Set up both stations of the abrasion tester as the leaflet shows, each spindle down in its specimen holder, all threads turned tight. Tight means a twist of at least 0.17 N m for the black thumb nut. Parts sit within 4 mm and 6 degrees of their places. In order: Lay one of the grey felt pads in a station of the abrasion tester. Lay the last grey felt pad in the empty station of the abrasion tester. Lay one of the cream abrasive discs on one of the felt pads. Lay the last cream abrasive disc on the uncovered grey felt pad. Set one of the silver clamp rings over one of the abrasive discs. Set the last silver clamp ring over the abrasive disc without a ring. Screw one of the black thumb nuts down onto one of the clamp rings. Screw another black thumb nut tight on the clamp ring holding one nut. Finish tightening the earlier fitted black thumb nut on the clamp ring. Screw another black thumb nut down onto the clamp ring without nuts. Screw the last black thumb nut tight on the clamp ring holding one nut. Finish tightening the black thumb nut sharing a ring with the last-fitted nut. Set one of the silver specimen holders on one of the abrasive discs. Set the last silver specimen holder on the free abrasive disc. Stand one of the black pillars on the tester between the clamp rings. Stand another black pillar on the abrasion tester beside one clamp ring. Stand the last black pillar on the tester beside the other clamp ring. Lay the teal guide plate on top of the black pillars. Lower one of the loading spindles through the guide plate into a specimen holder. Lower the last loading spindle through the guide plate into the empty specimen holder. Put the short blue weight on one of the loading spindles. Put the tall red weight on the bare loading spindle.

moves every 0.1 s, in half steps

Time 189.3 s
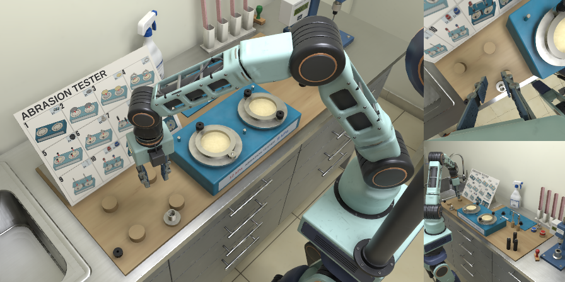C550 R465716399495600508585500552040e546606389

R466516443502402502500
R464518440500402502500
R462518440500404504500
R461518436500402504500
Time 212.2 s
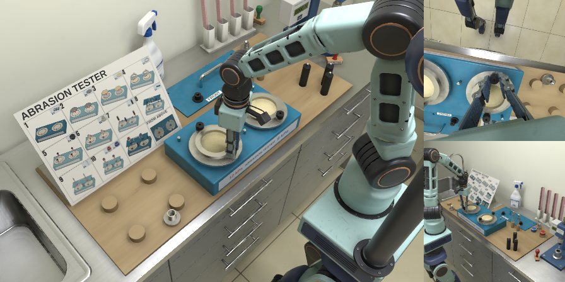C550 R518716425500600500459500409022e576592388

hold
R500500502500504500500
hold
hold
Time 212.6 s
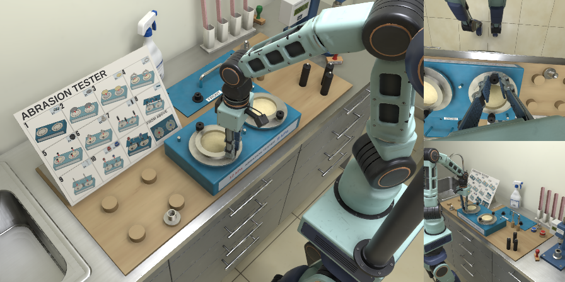C550 R518716425500600499454499411022e576592388

R500500500500450500510
R500500500500400500500
R500500500500382500500
R500500500500384500500
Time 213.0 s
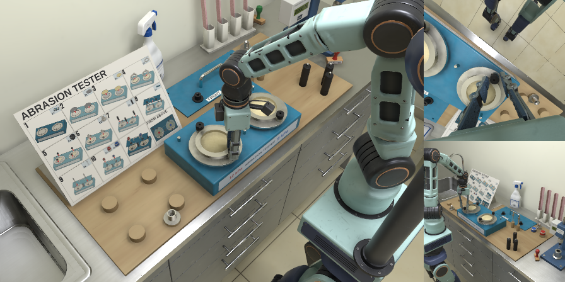C550 R518716425500600500522500402033e577592389

R500500500498382500500
R500500500498384500500
R500500500498382500500
R502500500498382500500
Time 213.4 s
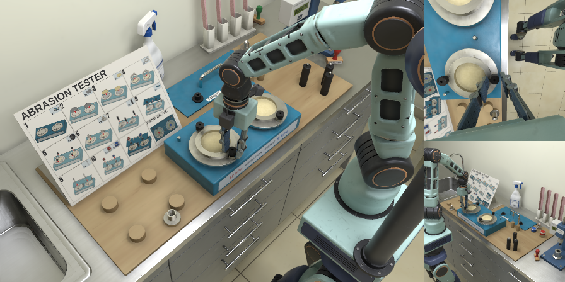C550 R518716425501600500589499455033e578592391

R500500500498384502500
R500500500500382502500e502500500
R500500500500382500500
R500500498500384500500
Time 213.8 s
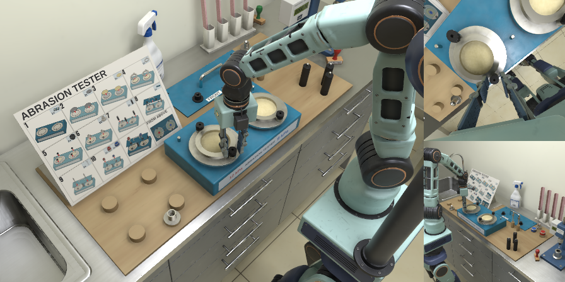C550 R518716425500600500592500540033e578592392

R500500500498384500500
R500500500498382500500
R500500500500382500500
R500500500500384500500
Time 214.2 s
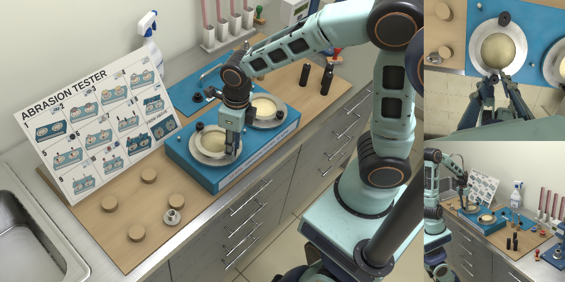C550 R518716425500600500527500596033e579592393

R500500500498382500500
R500500502498382500500
R500500500500384500500
R500500500500382502500
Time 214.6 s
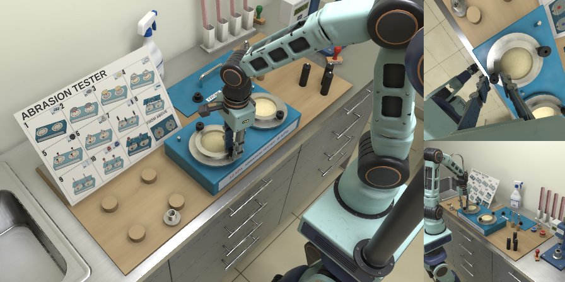C550 R518716425500600500444500583033e579592394

R500500500498382500500
R500500500498382500500
R500500500500382500500
R500500500500382502500
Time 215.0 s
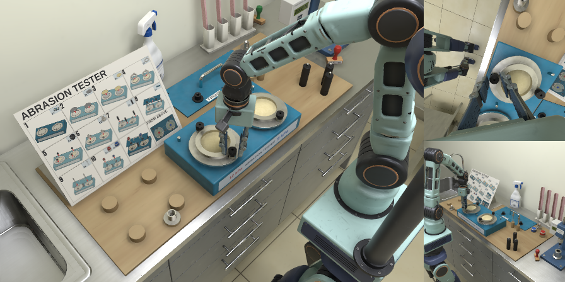C550 R518716425500600500400500508033e580592395

R500500500498382500500
R500500500498384500500
R500500500500382500500
R500500500500390502500e500500496
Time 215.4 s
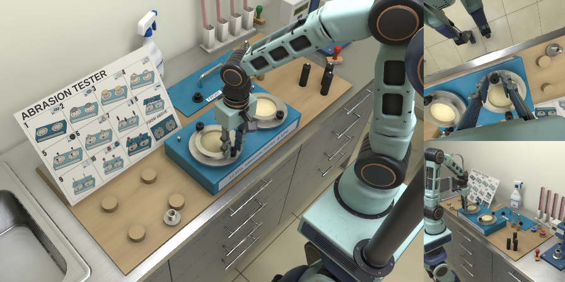C550 R518716425500600500430500429033e580592397

R500500500500430502500
R500500498500474500500
hold
hold
R500500500500500500486
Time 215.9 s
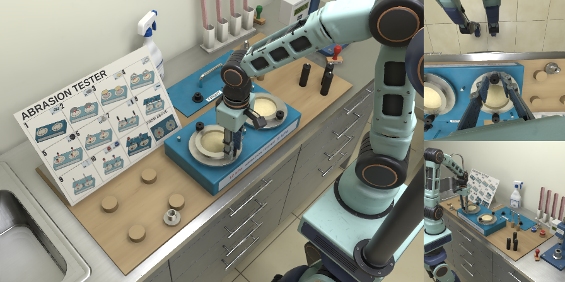C550 R518716425500600500446500416033e580592396

hold
hold
hold
hold
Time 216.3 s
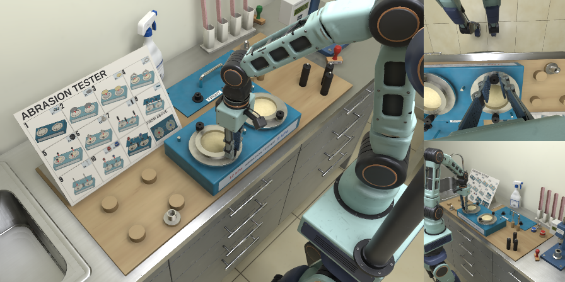C550 R518716425500600500446500416024e580592396

R500500502500502500493
R500500502500510500504
R500500502500550500500
R500500502500592500500
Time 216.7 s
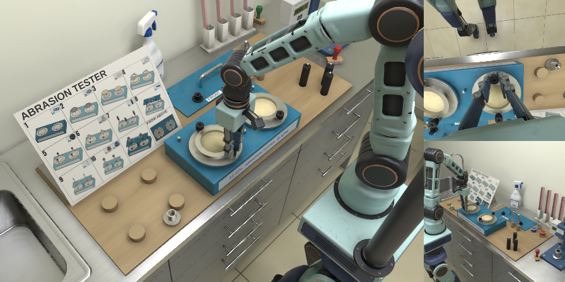C550 R518716425500600500433500425024e580592396

R500500502500614500500
R500500502502618500500
R500500502502618500500
R500500502500620498500
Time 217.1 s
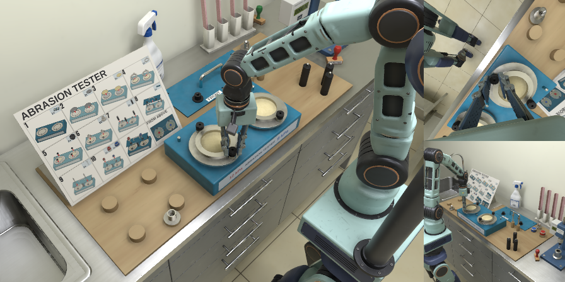C550 R518716425499600500400499501024e580591395

R500500502500620498500
R500500502502618498500
R500500502502620498500
R502500502502618500500
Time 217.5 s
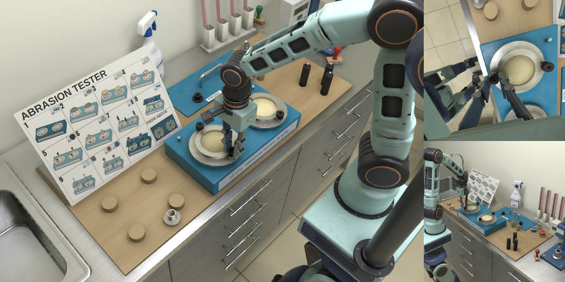C550 R518716425500600500438500578024e579592394

R502500502502618500500
R502500502502618500500
R502500502502618500500
R502500500502618498500
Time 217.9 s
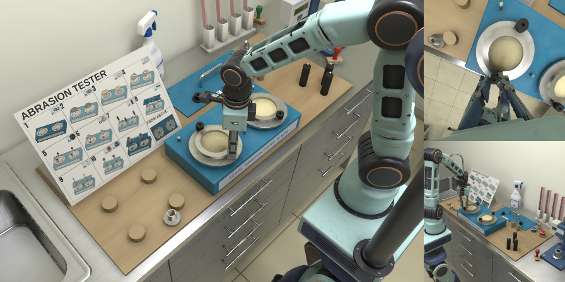C550 R518716425499600500521500598024e579592393

R502500500502618498500
R502500500502616498500
R502500500502618500500
R502500500500618500500e493502488
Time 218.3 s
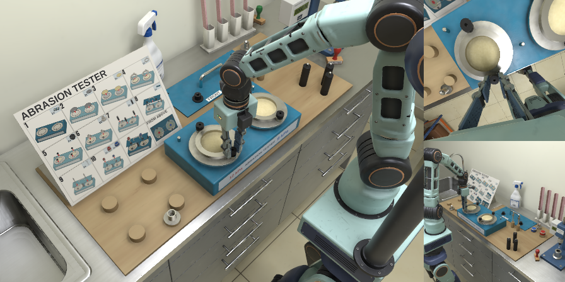C550 R518716425500600500589500546024e579592393

R502500500500618500500
R500500500502616498500
R500500500502618498500
R500502500500618500500
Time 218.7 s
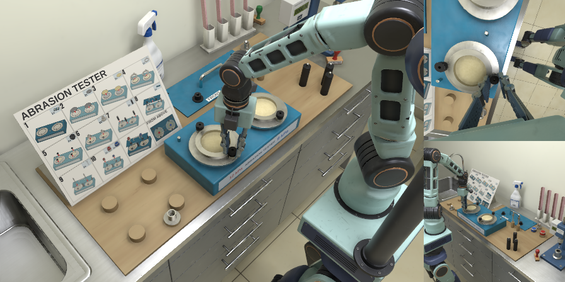C550 R518716425500600500592500460024e577592390

R500502500500618500500
R500502500500616500500
R500502500502618500500
R500502500502618498500
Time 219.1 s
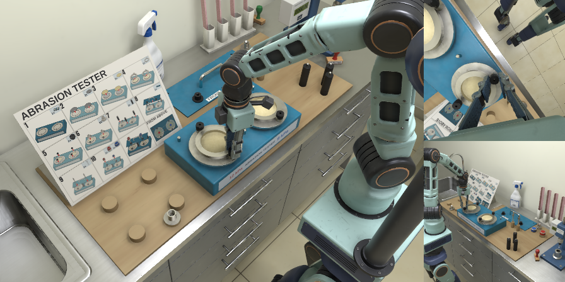C550 R518716425500600500527500404024e577592389

R500500500502618498500
R500500500502608500500
R500500502502568500500
R500500502500524500500
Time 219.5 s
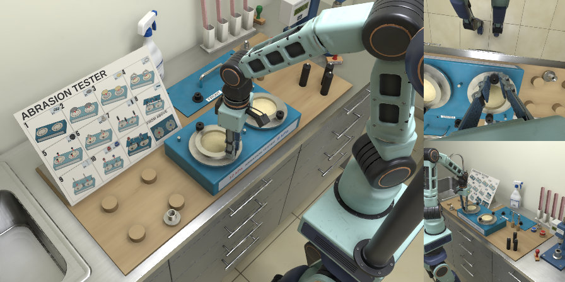C550 R518716425500600500456500410024e576592388

hold
hold
R500500502500450500510
R500500502500402500509
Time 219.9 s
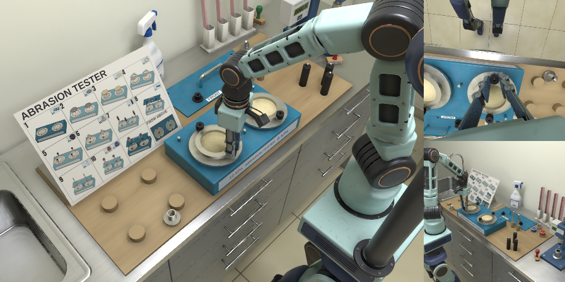C550 R518716425500600500468500405025e576592388

R500500500500384500500
R500500498498382500500
R500500498498380500500
R500500500498382500500
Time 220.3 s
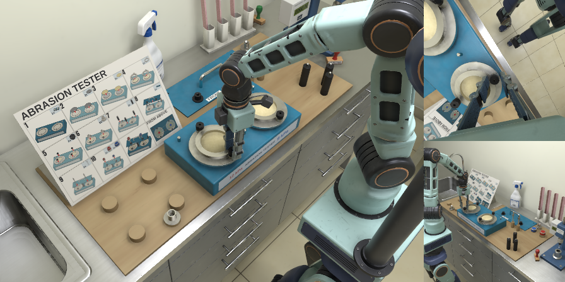C550 R518716425500600500552500415033e577592390

R500500500498384500500
R500500500498382502500
R500500500498382502500
R500500500500382500500
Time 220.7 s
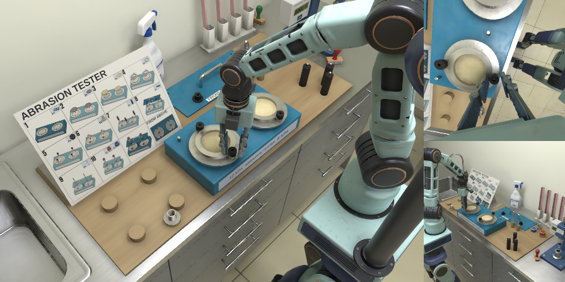C550 R518716425500600500599500486033e578592392

R500500500500384500500
R500500500500384500500
R500500500498382500500
R500500500498380500500
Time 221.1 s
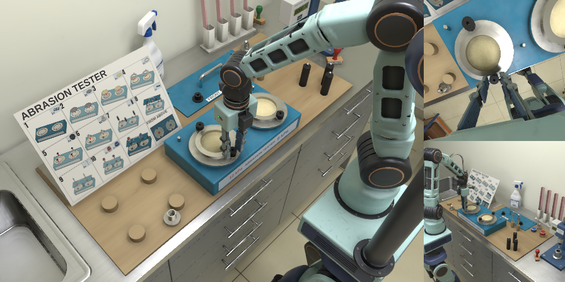C550 R518716425500600500574500567033e579592393

R500502500498382500500
R500500500500382500500e500500498
R500500500500382500500
R500500500498382500500
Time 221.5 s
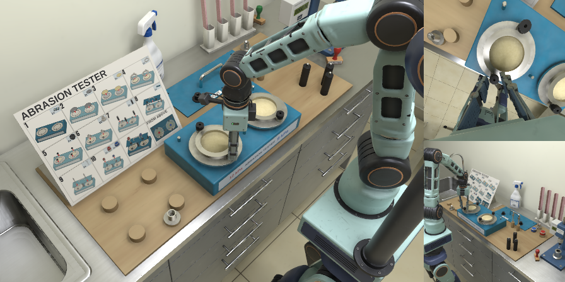C550 R518716425500600500494500600033e579592393

R500500502498384500500
R500500500498382502500
R500500498500382502500
R500500500500382500500
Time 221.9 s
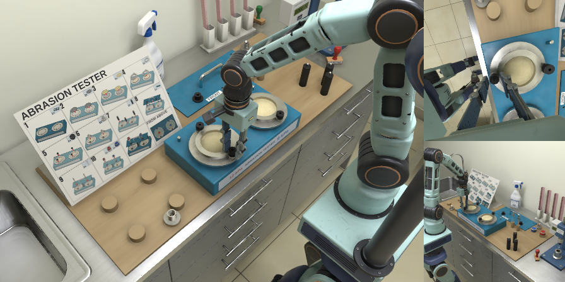C550 R518716425500600500419500559033e580592395

R500500500500384500500
R500500500498384500500
R500500500498382500500
R500500500500382500500
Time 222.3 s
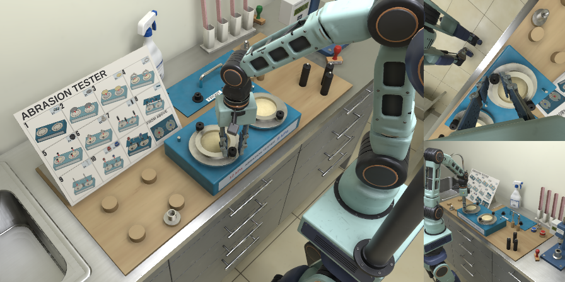C550 R518716425500600500403500475033e580592396

R500500500500382502500
R500500500498390502500
R500500500498432500500
R500500500500476500500
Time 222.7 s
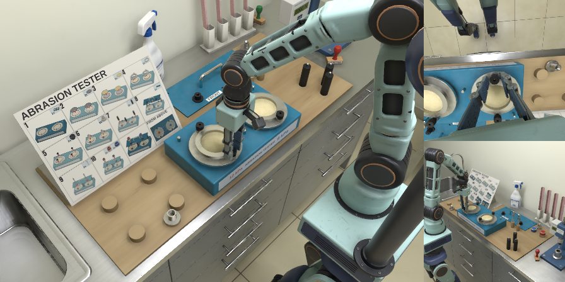C550 R518716425500600499444500417033e580592397

R500500500
hold
R500500500500502500486
hold
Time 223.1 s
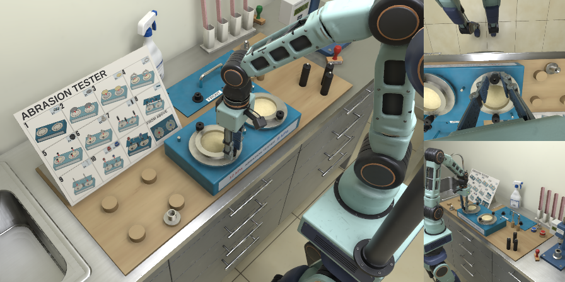C550 R518716425500600500446500416030e581592397

R500500500
hold
R500500500500508500500
R500500500500548500492
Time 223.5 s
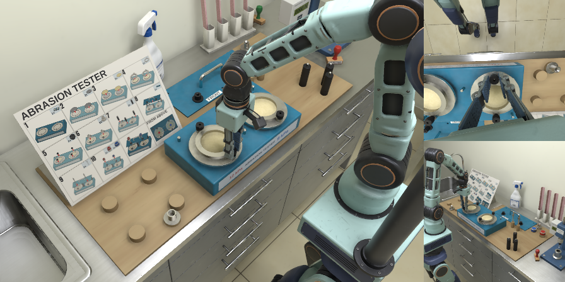C550 R518716425500600500444500417024e581592397

R500500500500592500500
R500500500502614498500
R500500500502618498500
R500500502500616498500
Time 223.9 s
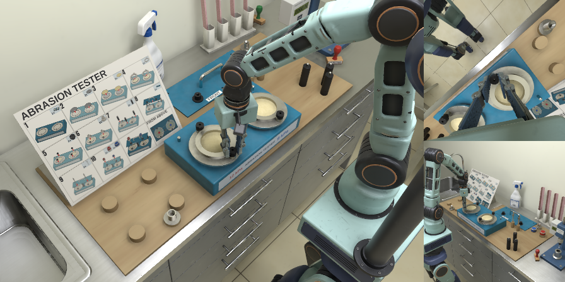C550 R518716425500600500402500480024e580592396

R500500502500616498500e492500490
R500500502502618498500
R500500500502620498500
R500500502502620498504
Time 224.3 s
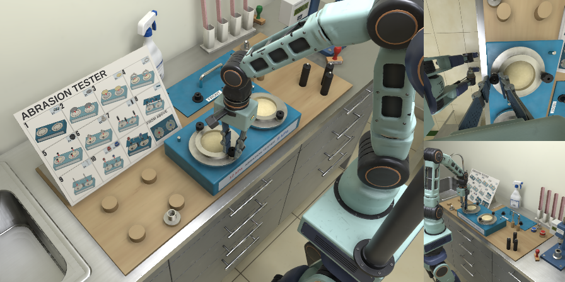C550 R518716425500600500423500563024e579592394

R500500502500618500500
R500500502500616500500
R502500502502616500500
R502500500502618498500
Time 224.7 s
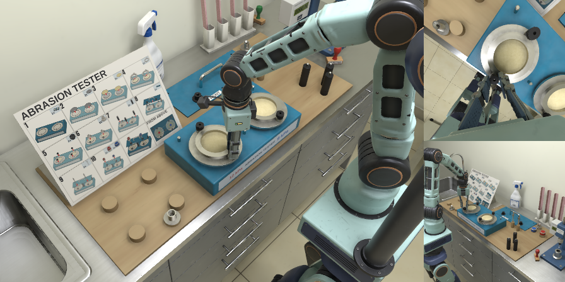C550 R518716425500600500499500600024e579592394

R502500500502618498500
R502500500502618500500
R502500500502618500500
R502500500500618498500
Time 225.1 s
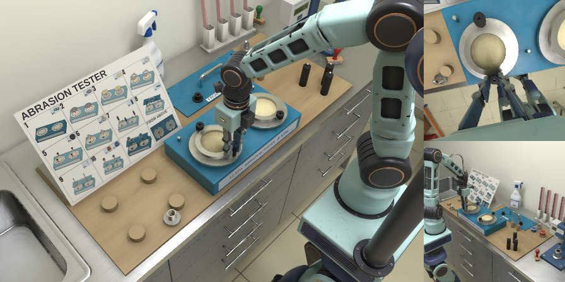C550 R518716425499600500577500564024e579592393

R500500500500618498500
R500500500502618498500
R500500500502618498500
R500500500502618500500e493502488
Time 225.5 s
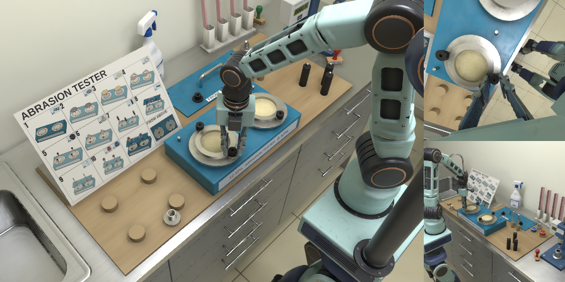C550 R518717425500600500598500481024e578592392

R500500500500618500500
R500500500500618500500
R500500500502618500500
R500500500502618498500
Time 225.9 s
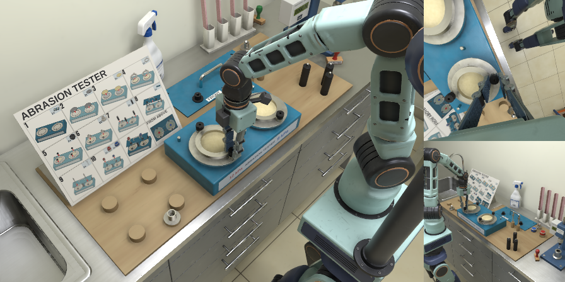C550 R518717425500600500548500412024e577592389

R500500500502618498500
R500500502502618500500
R500500502502610500500
R500500502502568500500
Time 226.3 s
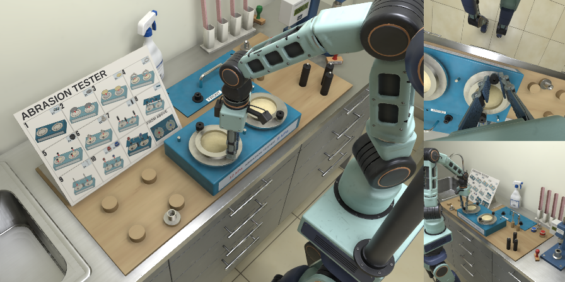C550 R518717425500600499465499406024e575592388

hold
hold
hold
R500500502502452500510
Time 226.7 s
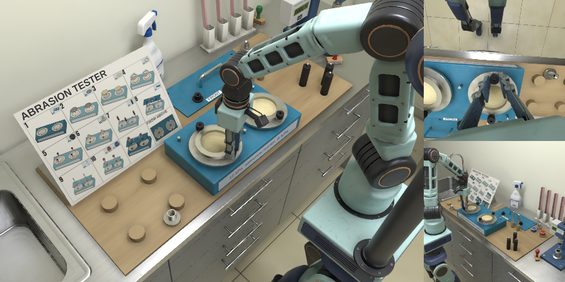C550 R518717425500600499455499411024e575592388

R500500502500402500509
R500498500500382500500
R500500498500382500500
R500500498500384500500
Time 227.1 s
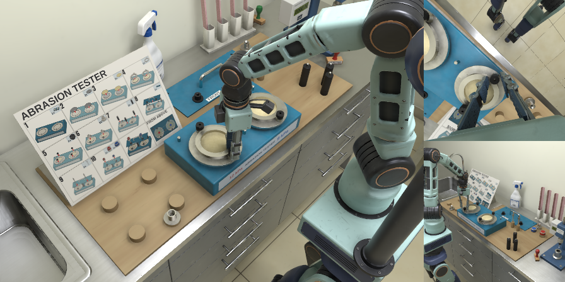C550 R518717425500600500532500405033e577592389

R500500500498382500500
R500500500498382500500
R500500500498382500500
R500500500500382500500
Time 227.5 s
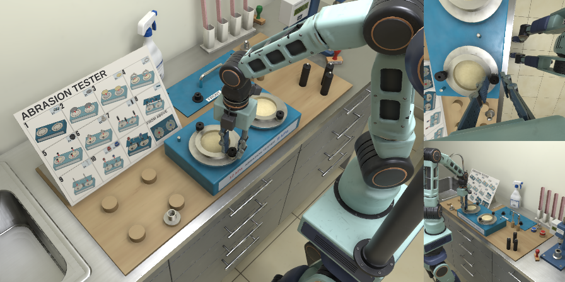C550 R518717425500600500593500464033e577592391

R500500500500382500500
R500500500498382500500
R500500500498384500500
R500500500498382500500
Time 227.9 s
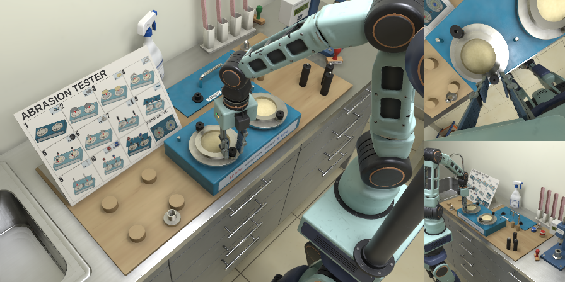C550 R518717425500600500587500549033e578592393

R500500500498382500500e502500498
R500500500498382500500
R500500500500382500500
R500498502500382502500
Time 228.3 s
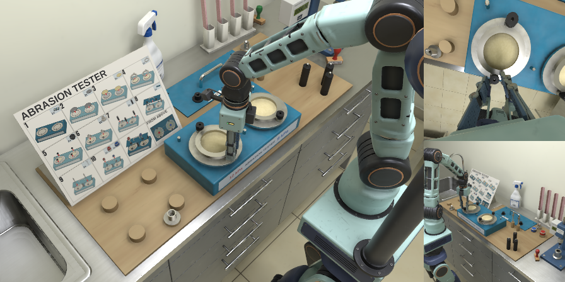C550 R518717425500600500517500599033e579592393

R500500500498382502500
R500500500498382500500
R500500500500382500500
R500500500500382500500
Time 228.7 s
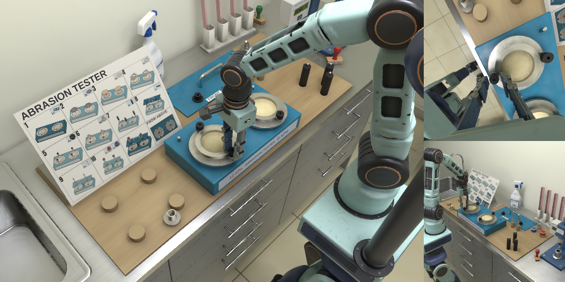C550 R518716425500600500434500575033e579592394

R500500500500384500500
R500500500498384500500
R500500500498382500500
R500500500500382502500
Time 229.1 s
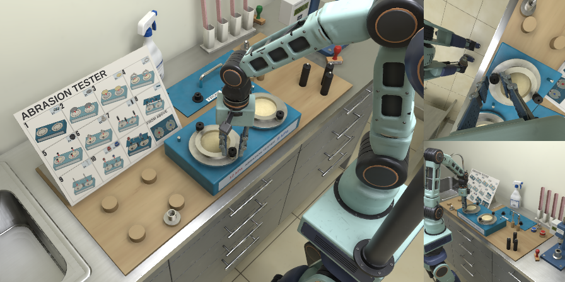C550 R518716425500600500400500497033e580592396

R500500500500384502500
R500498500500382500500
R500500500498390500500
R500500500498432500500
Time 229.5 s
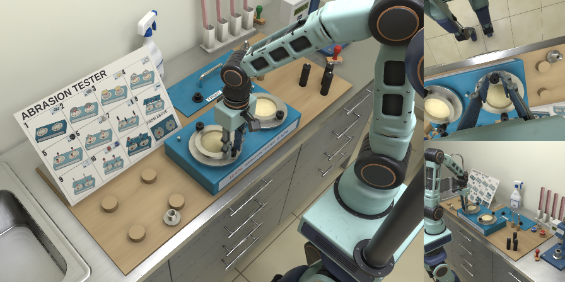C550 R518716425500600500437500422033e580592397

R500500500500476500500
hold
hold
R500500500500500500485
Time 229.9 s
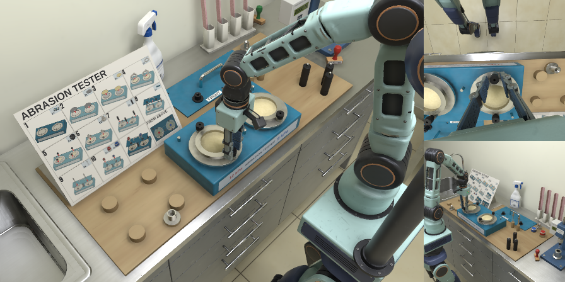C550 R518716425500600500446500416033e580592397

hold
hold
hold
hold
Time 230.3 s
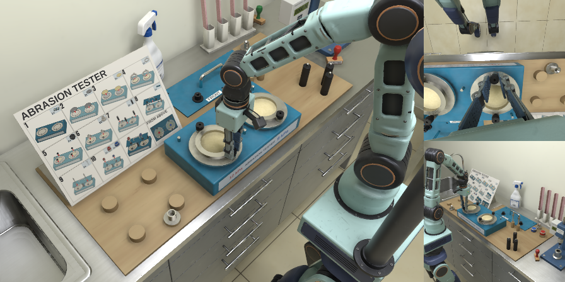C550 R518716425500600500446500416024e580592397

hold
R500500500500508500492
R500500500500548500500
R500500500500592500500
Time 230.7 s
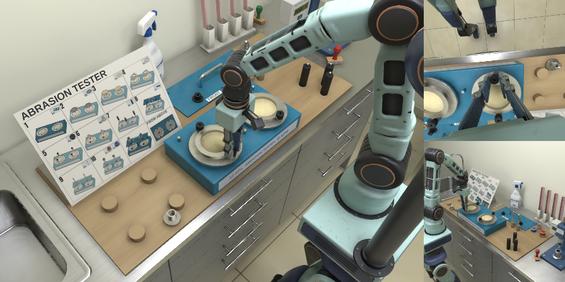C550 R518716425500600500434500425024e580592397

R500500500502612500500
R500500500502616500500e494498490
R500500500500616498500
R500500500500616498500
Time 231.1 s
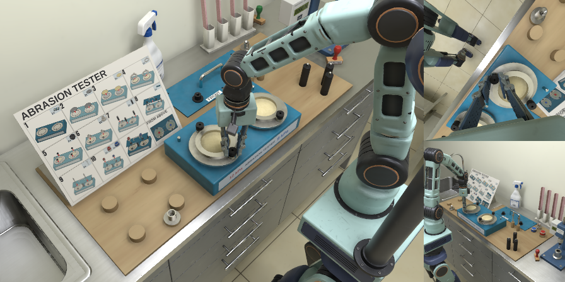C550 R518716425500600500400500500024e580591395

R500500502502616500500
R500500500502616500500
R500500500500616500504
R500500500500618500500
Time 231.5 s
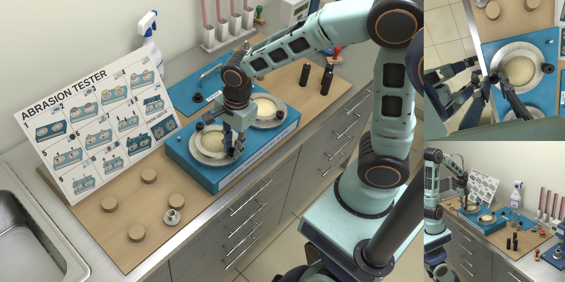C550 R518716425500600500435500576022e579591394

R500500500500618500500
R500500500500618498500
R500500500500620498500
R500500500502618500500
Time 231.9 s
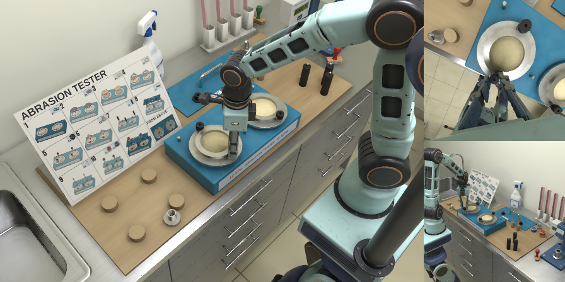C550 R518716425500600500517500599025e579592394

R500500500502616500490
R500500502500618500490
R500500502500618500500
R500498502500610500500
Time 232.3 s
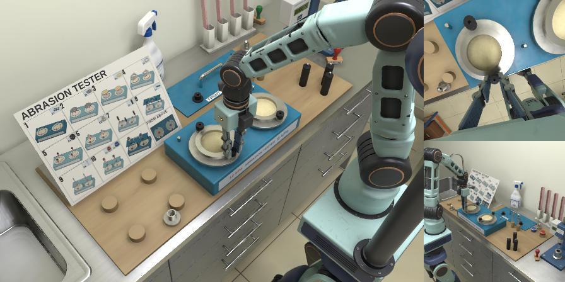C550 R518716425500600500585500552024e578592393

R500500500500572500500
R500500500500528500490
R500500500500506498490
hold
